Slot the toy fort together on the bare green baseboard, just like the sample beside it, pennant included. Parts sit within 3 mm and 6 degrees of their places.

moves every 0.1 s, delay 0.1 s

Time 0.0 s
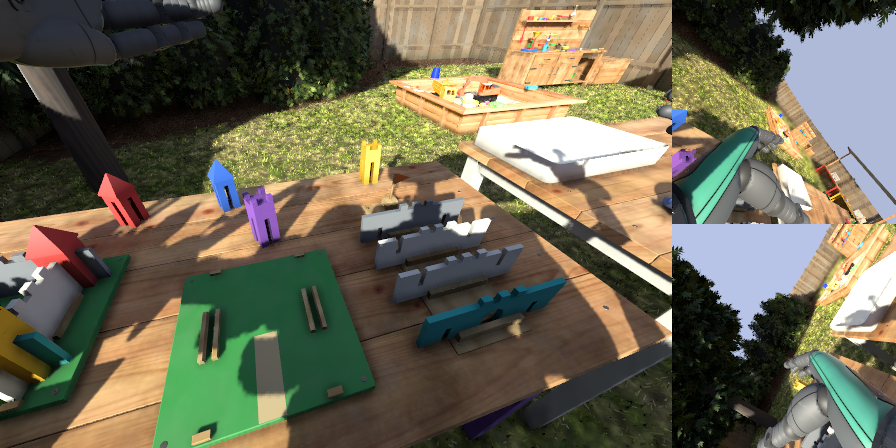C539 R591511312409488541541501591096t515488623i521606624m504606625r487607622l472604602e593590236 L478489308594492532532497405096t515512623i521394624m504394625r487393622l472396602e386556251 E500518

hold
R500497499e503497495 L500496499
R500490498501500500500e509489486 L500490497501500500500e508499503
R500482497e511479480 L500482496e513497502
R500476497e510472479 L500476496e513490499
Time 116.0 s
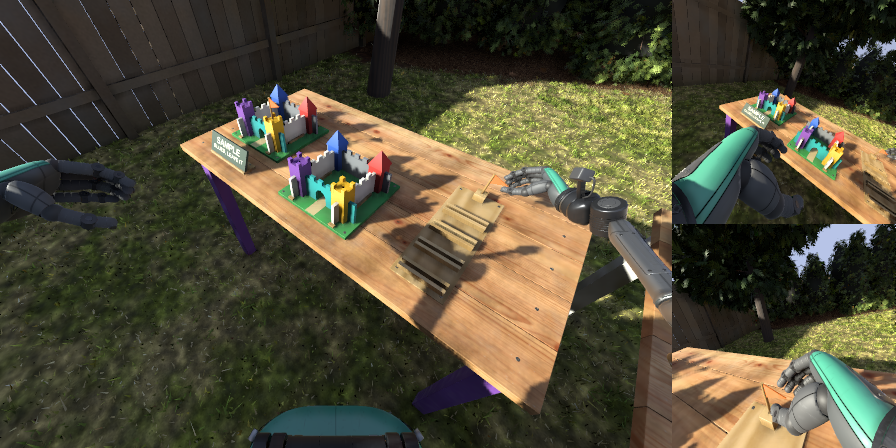C550 R616611381443561555554478581024t515527624i521566625m504566625r488567622l472569610e604574257 L418567318581557514517500401063t515492625i521414626m505415625r487414622l472412609e391578212 E500541

R491502508
R495502504
hold
hold
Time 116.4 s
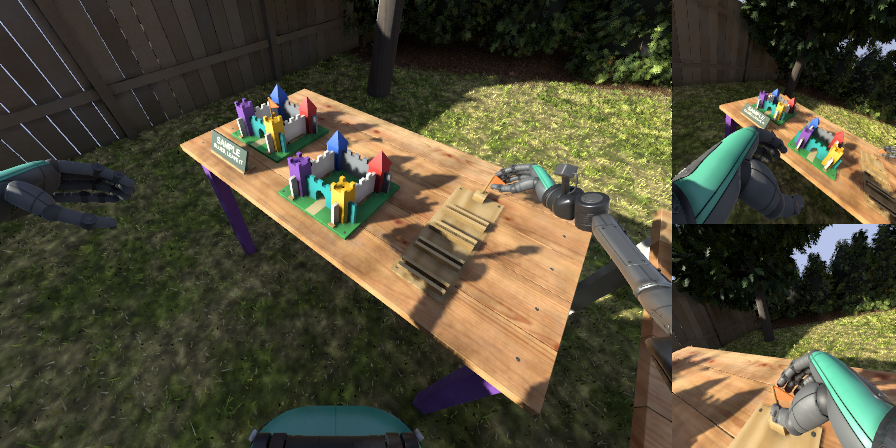C550 R613612384443561555554478581024t515527624i521566625m504566625r488567622l472569610e602574260 L418567318581557514517500401063t515492625i521414626m505415625r487414622l472412609e391578212 E500541

hold
Rt501511500i501493499m500492499
Rt502517497i500489496m500489495
Rt502518496i500489496m500489495
Rt503519495i499489496m500489495
Rt503517495i499489495m501490494
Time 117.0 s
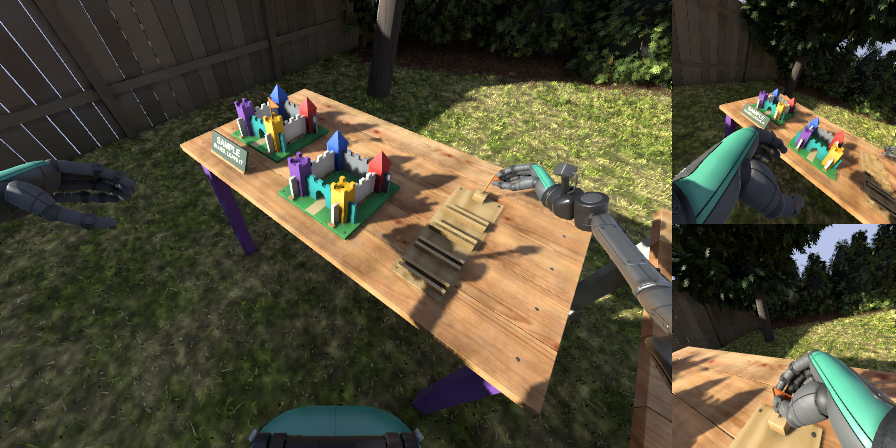C550 R613612384443561555554478581000t517542622i521556622m504555621r488567622l472569610e602574260 L418567318581557514517500401063t515492625i521414626m505415625r487414622l472412609e391578212 E500541

Rt502517494m501490494
Rt502522490
Rt502525487m500494496
Ri500489495
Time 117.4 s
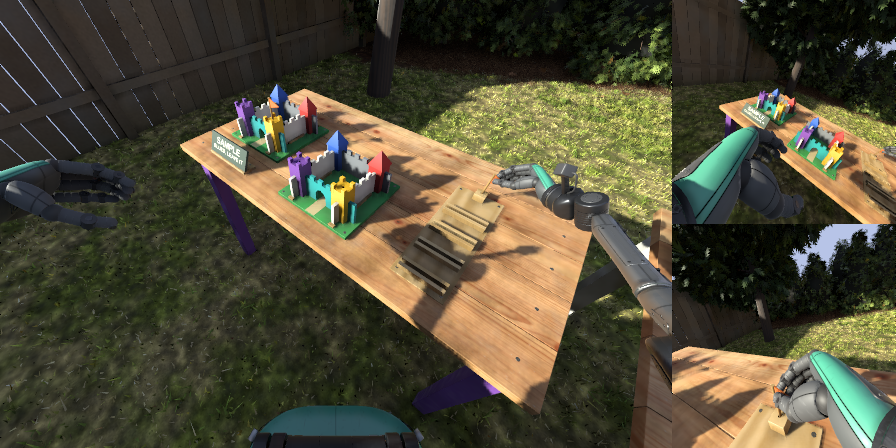C550 R613612384443561555554478581000t518543623i521556622m505552620r488567622l472569610e602574260 L418567318581557514517500401063t515492625i521414626m505415625r487414622l472412609e391578212 E500541

Rt501524487
hold
hold
R500490500
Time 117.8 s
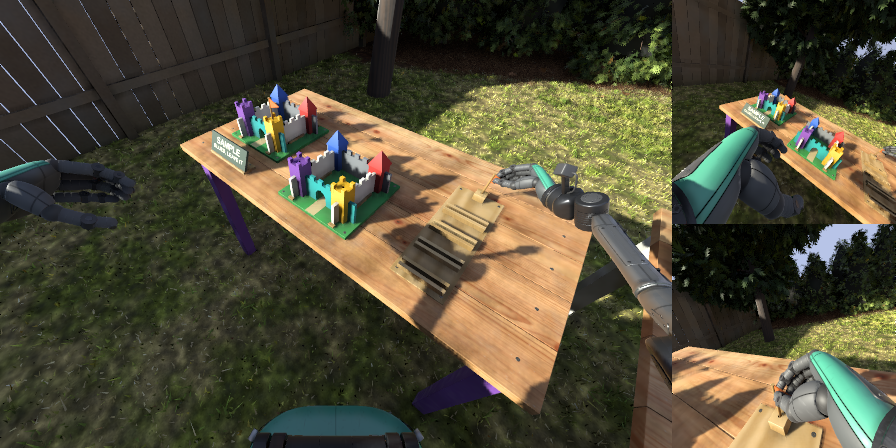C550 R613612384443561555554478581000t518545622i522557622m504553620r488567622l472569610e602574260 L418567318581557514517500401063t515492625i521414626m505415625r487414622l472412609e391578212 E500541

R499480500
R493476499500499500500
R483478497500497500500
R469481494500495500500
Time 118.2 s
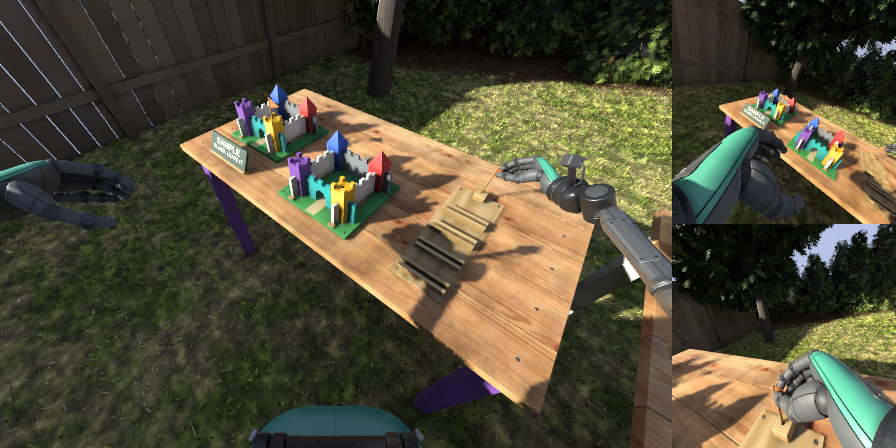C550 R611605384442561555554478581000t518545622i522557622m504553620r488567622l472569610e607571256 L418567318581557514517500401063t515492625i521414626m505415625r487414622l472412609e391578212 E500541

R457483492500494500500
R450485491499493499500e513488491
R448484491499492499500e511488495
R448484491500493500500
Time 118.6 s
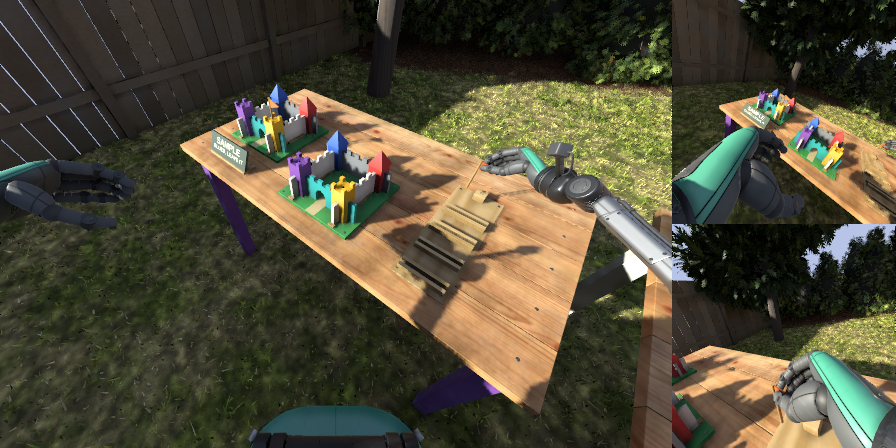C550 R592598381439562549546477586000t518545622i522557622m504553620r488567622l472569610e613567252 L418567318581557514517500401063t515492625i521414626m505415625r487414622l472412609e391579212 E500541

R448484491500494501500
R449484491499495500500
R448484490499496500500
R448484490
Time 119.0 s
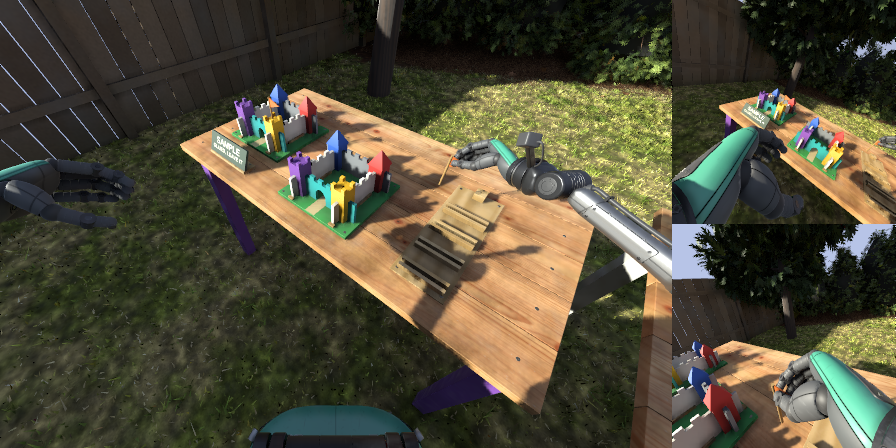C550 R570591377435563543538478590000t518545622i522557622m504553620r488567622l472569610e611569252 L418567318581557514517500401063t515492625i521414626m505415625r487414622l472412609e391578212 E500541

R448484490
R449484491500501499500
R449485490500503499500
R448485490500505499500
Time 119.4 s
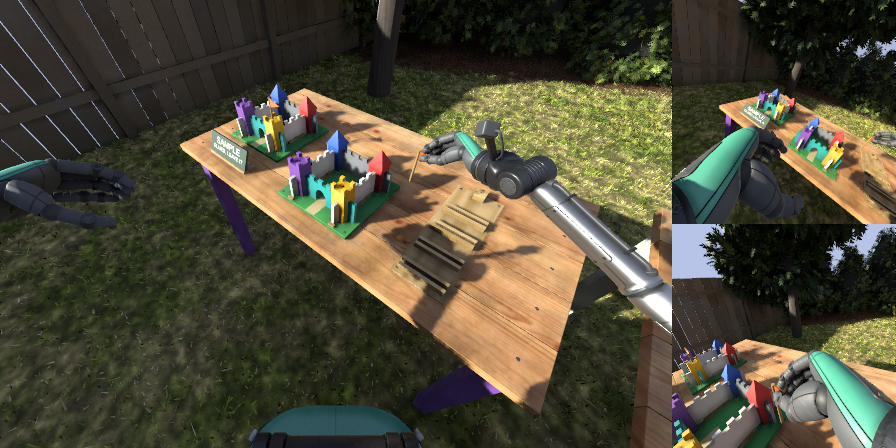C550 R547585373436563543538478590000t518545622i522557622m504553620r488567622l472569610e602578254 L418567318581557514517500401063t515492625i521414626m505415625r487414622l472412609e391578212 E500541

R448484490500506500500
R448484490499507500500e462518514
R448485490499507499500e460514516
R449486490500507499500e459511516
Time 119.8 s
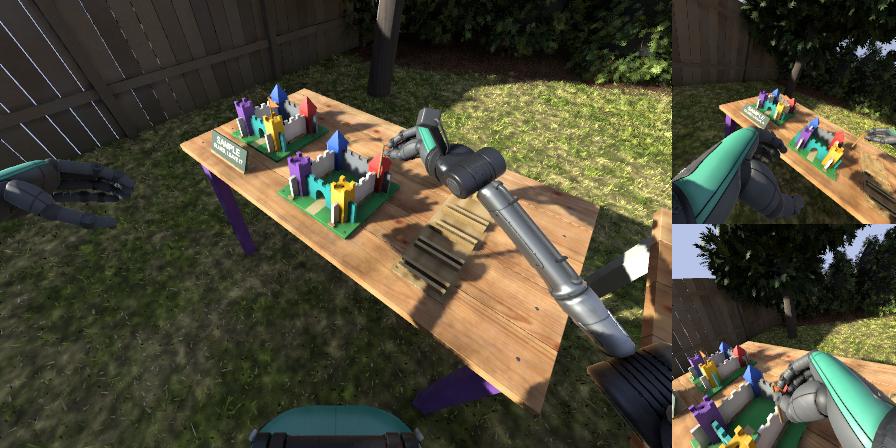C550 R525578369440564548547479586000t518545622i522557622m504553620r488567622l472569610e586587260 L418567318581557514517500401063t515492625i521414626m505415625r487414622l472412609e391578212 E500541

R453491491500506499500e461509513
R469499494500504499500e473506507
R485508497500502500500e487505500
R495509499500501500500e496503497
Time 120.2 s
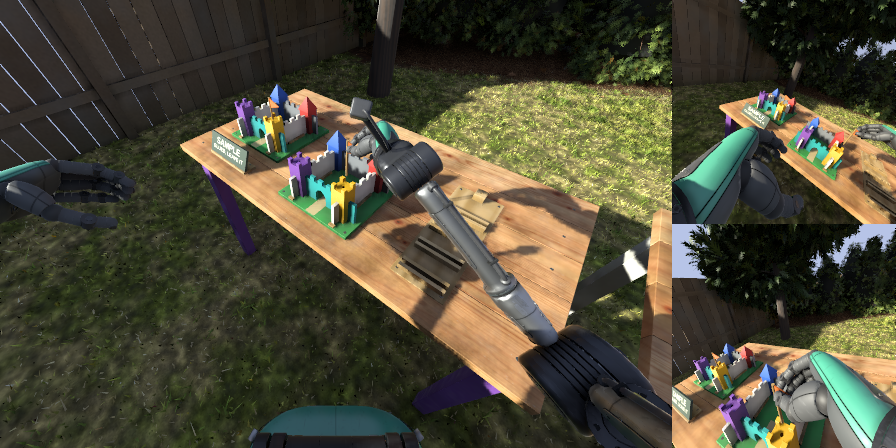C550 R509576366445565553553478582000t518545622i522557622m504553620r488567622l472569610e574590263 L418567318581557514517500401063t515492625i521414626m505415625r487414622l472412609e391579212 E500541

R499505499
hold
hold
R499500500
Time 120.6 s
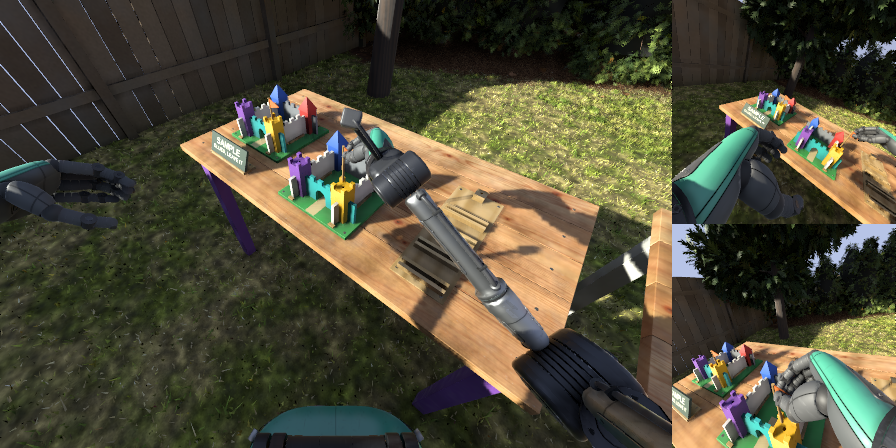C550 R508578366445564553554478582000t518545622i522557622m504553620r488567622l472569610e574590263 L418567318581557514517500401063t515492625i521414626m505415625r487414622l472412609e391578212 E500541

hold
hold
hold
R501504502499500501500
R503509504498500501500
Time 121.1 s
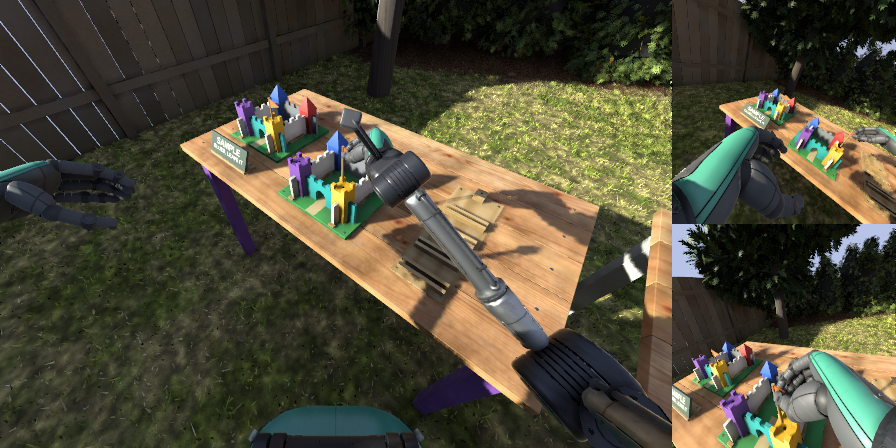C550 R508579366445564553554478582000t518545622i522557622m504553620r488567622l472569610e573590263 L418567318581557514517500401063t515492625i521414626m505415625r487414622l472412609e391578212 E500541

R502511504
R501509502499500500500
R500505500
R500502499
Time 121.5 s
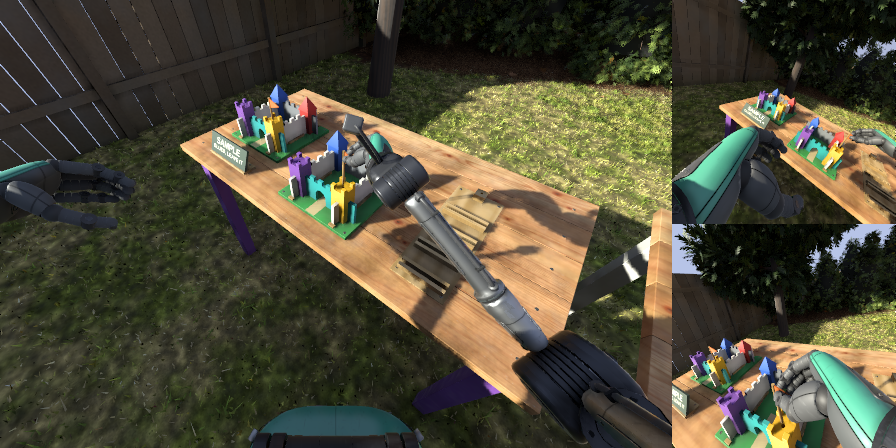C550 R509583367444565552554481582000t518545622i522557622m504553620r488567622l472569610e573591262 L418567318581557514517500401063t515492625i521414626m505415625r487414622l472412609e391578212 E500541

hold
R500500500
hold
R500500500
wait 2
R500502500
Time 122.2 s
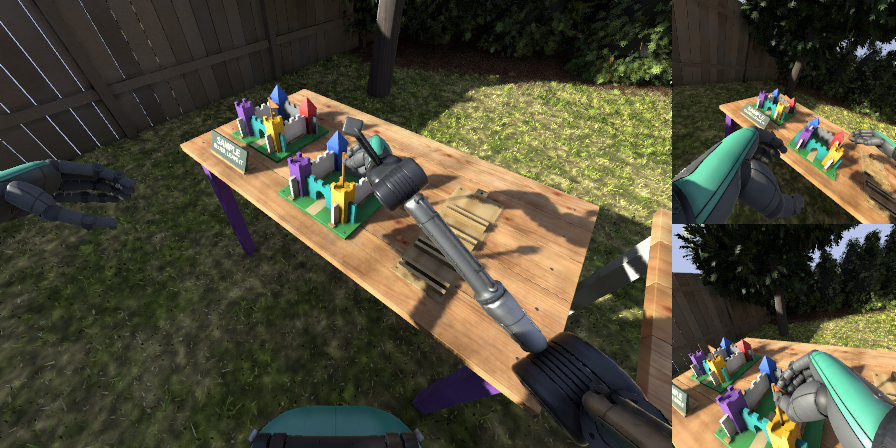C550 R509583367444565552554481582000t518545622i522557622m504553620r488567622l472569610e573591262 L418567318581557514517500401063t515492625i521414626m505415625r487414622l472412609e391578212 E500541

R501504499500499500500
R501506499
R500506500
R500507500
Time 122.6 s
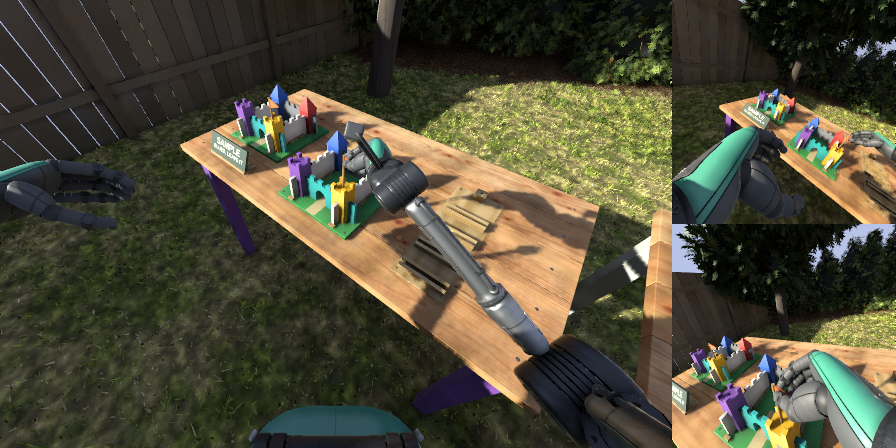C550 R509586367444565551553481583000t518545622i522557622m504553620r488567622l472569610e574591261 L418567318581557514517500401063t515492625i521414626m505415625r487414622l472412609e391578212 E500541

R500509500
R500510500
R500508500
R500505500
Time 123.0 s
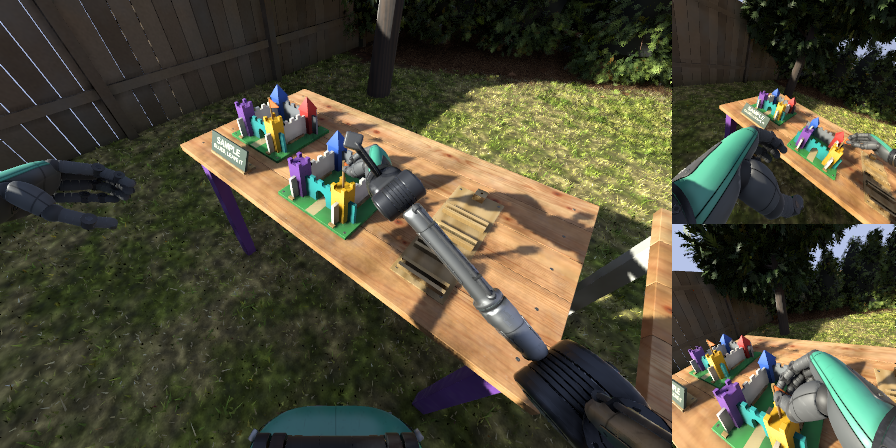C550 R509589367444565551553481583000t518545622i522557622m504553620r488567622l472569610e574592259 L418567318581557514517500401063t515492625i521414626m505415625r487414622l472412609e391579212 E500541

hold
hold
Rt500518491i499491496m500495497
Rt500506498i500497499m500498499
Rt500499500i500501500m500501500r500501500l500501500
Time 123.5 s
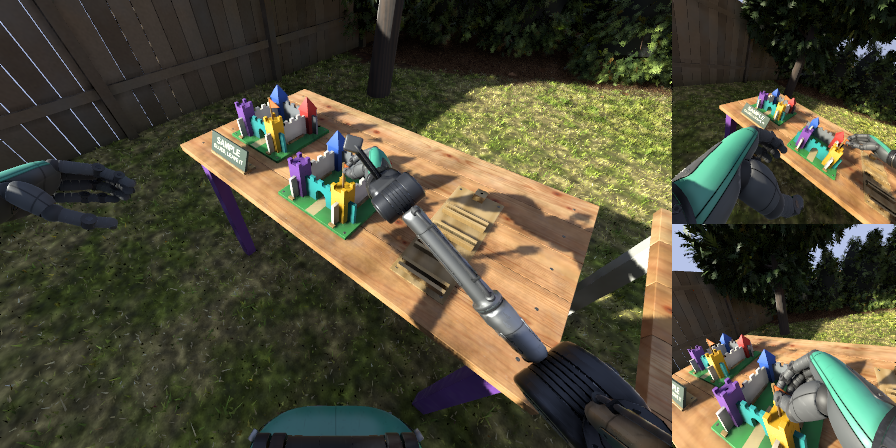C550 R509590367444565551553481583000t519545622i522558622m504553620r488567622l472569610e574592259 L418567318581557514517500401063t515492625i521414626m505415625r487414622l472412609e391579212 E500541

Rt500498500i500501500m500501500r500502500l500502500
Rt500498500i500502500m500502500r500503500l500503500
Rt499498500i500502500m500502500r500503500l500503500
Rt499492500i500507501m500507501r500505500l500506500
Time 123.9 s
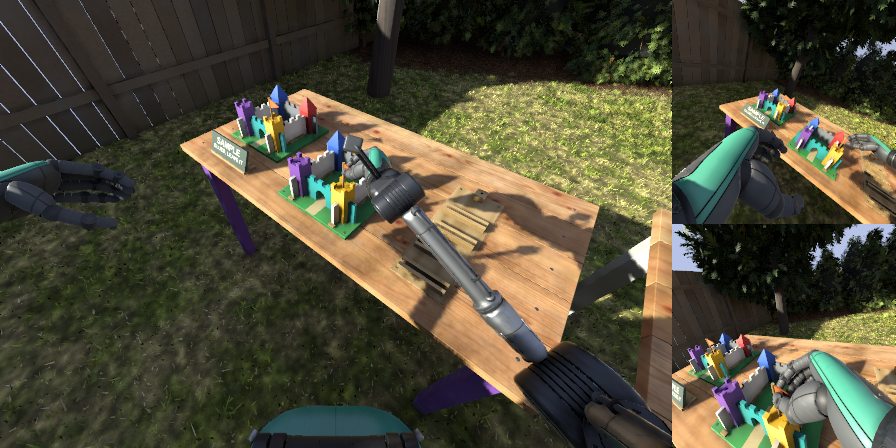C550 R509590367444565551553481583001t519542623i522560623m504555620r488570622l472571610e574592259 L418567318581557514517500401063t515492625i521414626m505415625r487414622l472412609e391578212 E500541

Rt498482501i500515502m500515504r500510500l500510500
Rt497481501i499515502m500516504r500509500
Rt498485501m500512503r500505500l500504500
Rt498492501i499503501m500506502r500499500l500499500
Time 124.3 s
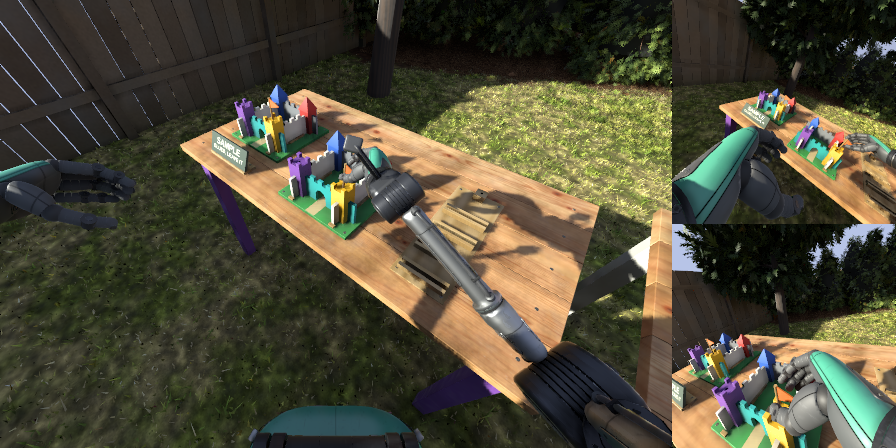C550 R509590367444565551553481583035t516523624i521575625m504572624r488579622l472581610e574592259 L418567318581557514517500401063t515492625i521414626m505415625r487414622l472412609e391579212 E500541

Ri500499500r500497500l500497500
Ri500498500r500496500l500497500
Rr500498500
hold
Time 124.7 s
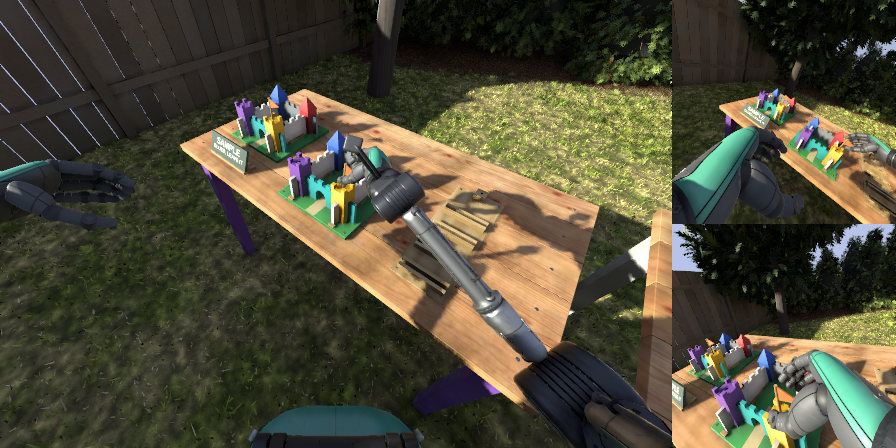C550 R509590367444565551553481583040t515520625i521574625m504574625r488575622l472577610e574592259 L418567318581557514517500401063t515492625i521414626m505415625r487414622l472412609e391578212 E500541

hold
R501499499
R505494495
R511487491e513497498
R516481486
R519478483
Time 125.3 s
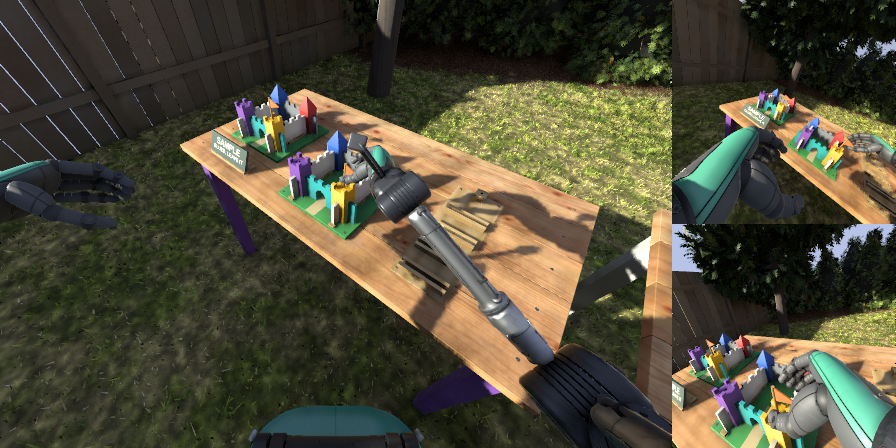C550 R512586364444565551553481583040t515520625i521574625m504574625r488575622l472577610e578592258 L418567318581557514517500401063t515492625i521414626m505415625r487414622l472412609e391578212 E500541

R521478482
R523478480
R526477477
R529477475
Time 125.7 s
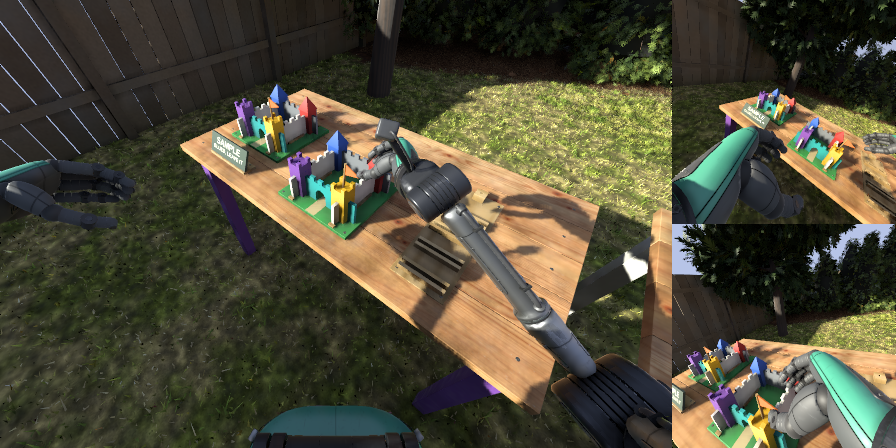C550 R521577356444565551553481582040t515520625i521574625m504574625r488575622l472577610e587590253 L418567318581557514517500401063t515492625i521414626m505415625r487414622l472412609e391578212 E500541

R529478475e529489485
R526480477
R520485483
R513490489
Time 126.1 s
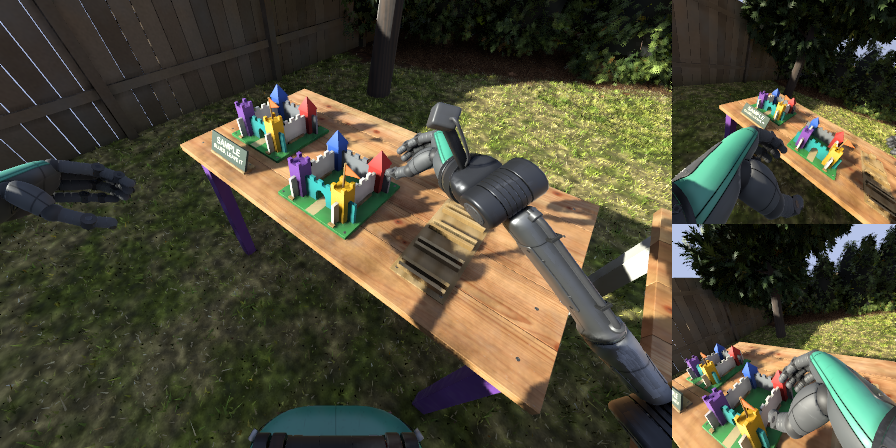C550 R532568345444565551553480583040t515520625i521574625m504574625r488575622l472577610e598586246 L418567318581557514517500401063t515492625i521414626m505415625r487414622l472412609e391578212 E500541

R507495494
R503498497
hold
hold
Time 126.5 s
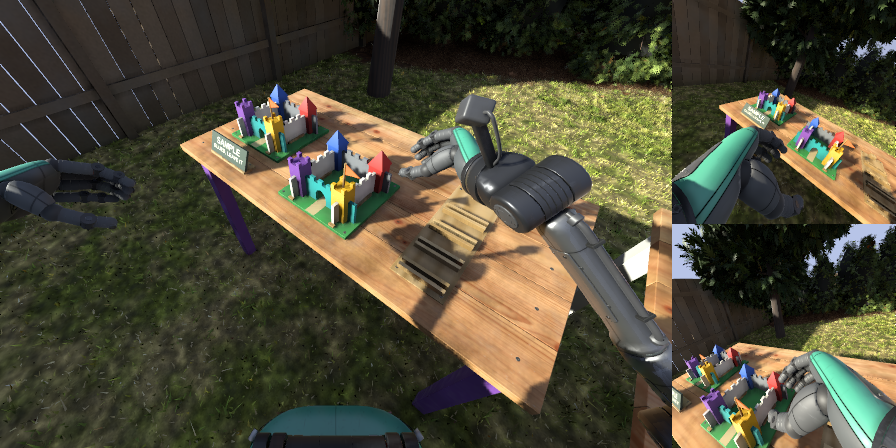C550 R535566343444565551553481583040t515520625i521574625m504574625r488575622l472577610e599585245 L418567318581557514517500401063t515492625i521414626m505415625r487414622l472412609e391578212 E500541

hold
hold
hold
hold
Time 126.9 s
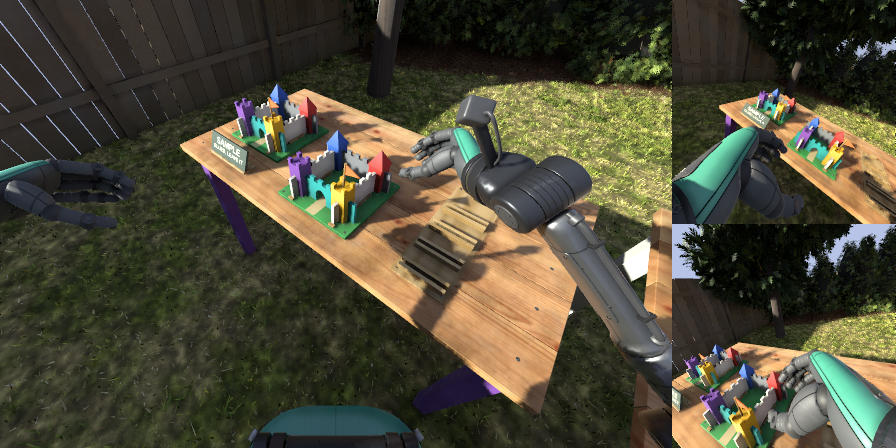C550 R535566343444565551553481583040t515520625i521574625m504574625r488575622l472577610e599585245 L418567318581557514517500401063t515492625i521414626m505415625r487414622l472412609e391578212 E500541

hold
hold
hold
hold
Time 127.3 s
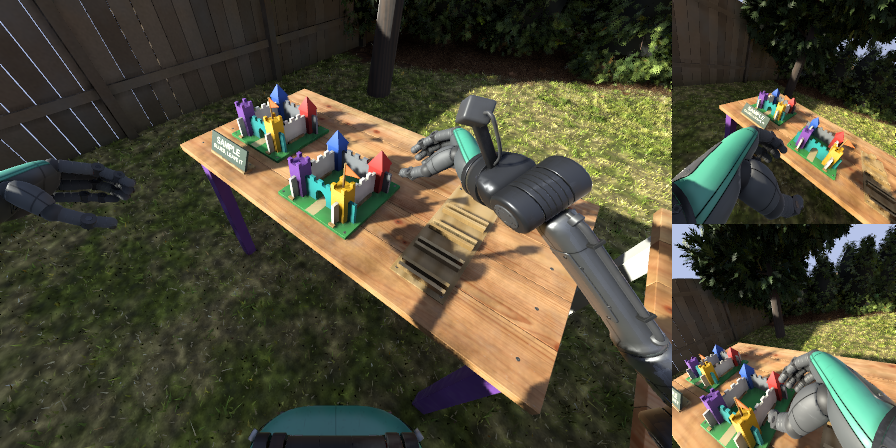C550 R535566343444565551553481583040t515520625i521574625m504574625r488575622l472577610e599585245 L418567318581557514517500401063t515492625i521414626m505415625r487414622l472412609e391578212 E500541

done
